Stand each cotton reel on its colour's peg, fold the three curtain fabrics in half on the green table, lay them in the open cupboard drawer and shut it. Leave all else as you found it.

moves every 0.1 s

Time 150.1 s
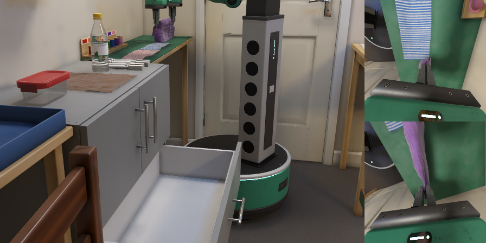C518 R484552875500600500409500541008e572518853 L463552830500600501409500542002e447493740

R499498463500510500500 L486497470499509500500
R500498462500509500500 L486497470500509500500
R500497462500509500500 L486497471500509500500
R499498466500508500500 L488498474500509500500
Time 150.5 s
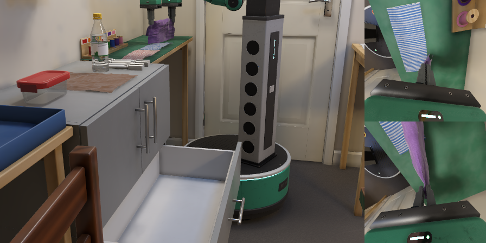C518 R484552859500600500416500554008e572522842 L457551818500600500416500553002e442490727

R499499472500506500500 L490498478500507500500
R500499480500505500500 L493499484499505500500
R501499485500504500500 L496499489499504500500
R501499492 L499499495
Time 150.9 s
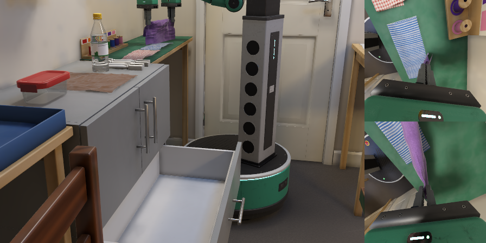C518 R484551851500600500420500559008e572523835 L454551811500600500420500560002e439488720

hold
L501499500
hold
hold
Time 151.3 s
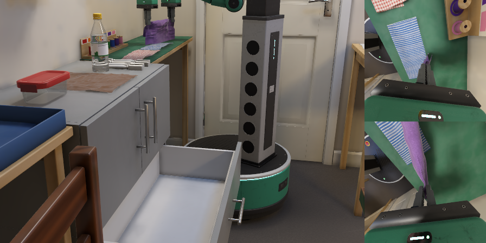C518 R484551851500600500420500559008e572523835 L454551811500600500420500560002e439488720

hold
R502499501
R502500501 L502499501
hold
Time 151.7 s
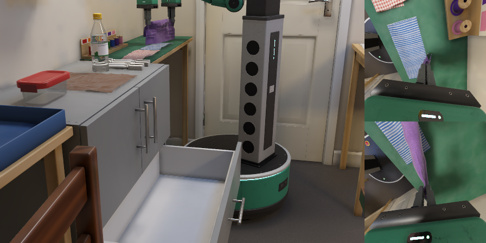C518 R484552851500600500419500559008e572523835 L454551812500600500420500560002e439488720

hold
hold
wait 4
B500500501
B500500510
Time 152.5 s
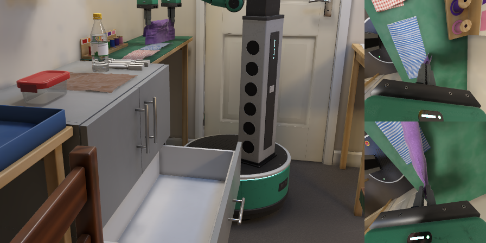C518 R484552851500600500419500559008e572523835 L454551811500600500420500560002e439488720

B500500525
B500500541
L500499498 B500500554
L500499498501500500500 B500500563
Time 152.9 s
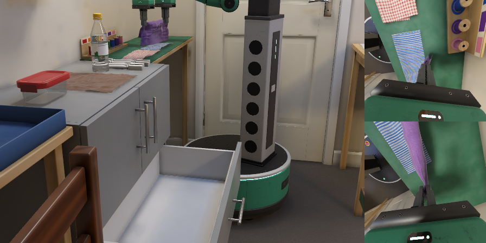C518 R474552841500600500413500550008e563523834 L449551798500600500413500550002e444488705

L501499499 B500500568
B500500570
B500500567
B500500561
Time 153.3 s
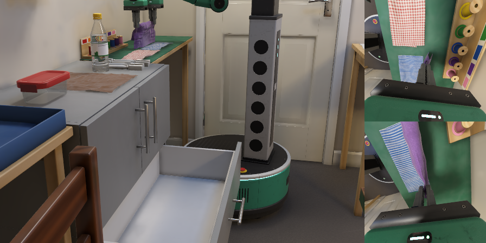C518 R458552819500600501405500531008e547523831 L443551772500600500405500531002e458488680

B500500551
B500500538
B500500522
B498501508
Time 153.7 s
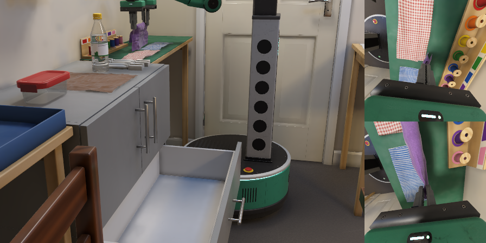C518 R452551805500600501402500520008e539523828 L442551757500600501402500520002e467488667

B491503500
B479506499
R504497499500500501500 B466509499
B455512499
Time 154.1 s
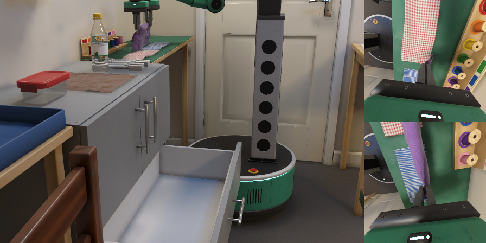C518 R459552802500600500402500520008e547523824 L449552754501600500402501520002e475488663

R504497498 B447514500
B442516500
B440517500
B440517499
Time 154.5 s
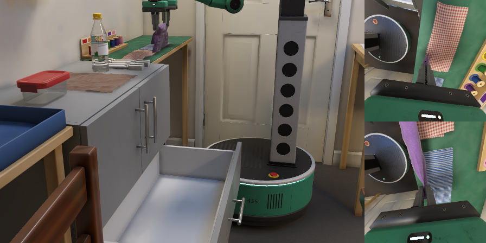C518 R482551790499600500402499520008e569523813 L473551741500600500402500520002e498488652

B443516500
B448514500
B456512500
B466509500
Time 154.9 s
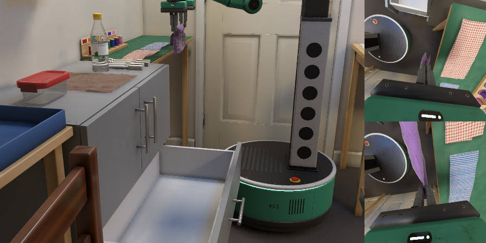C518 R504551779499600501402499520008e590523802 L494551730500600501402500520002e518488641

B478506500
B490503500
hold
hold
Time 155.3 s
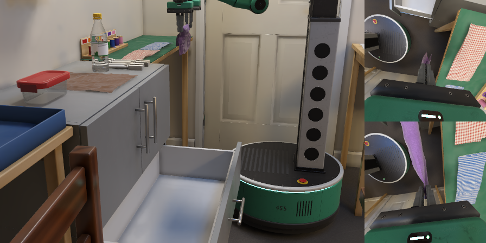C518 R508551776500600500402500520008e595523799 L499551728500600501402500520002e524488638

hold
hold
hold
hold
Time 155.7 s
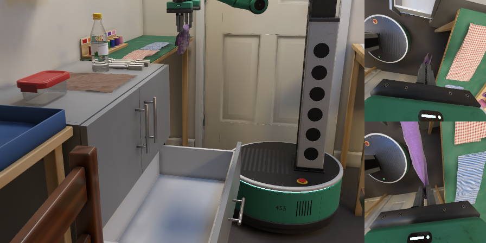C518 R509551776500600500402499520008e596523799 L499551728500600500402500520002e524488638

hold
hold
hold
hold
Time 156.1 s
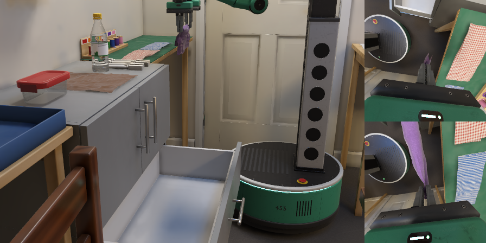C518 R508551776500600500402500520008e596523799 L498551728500600500402500520002e524488638

hold
hold
hold
hold
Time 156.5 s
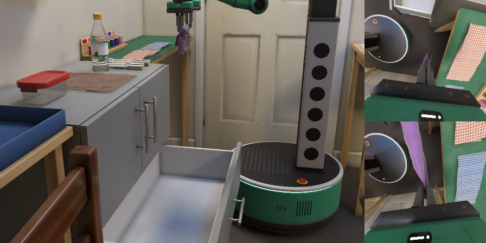C518 R508551776500600500402500520008e596523799 L499551728500600500402500520002e524488638

hold
hold
hold
hold
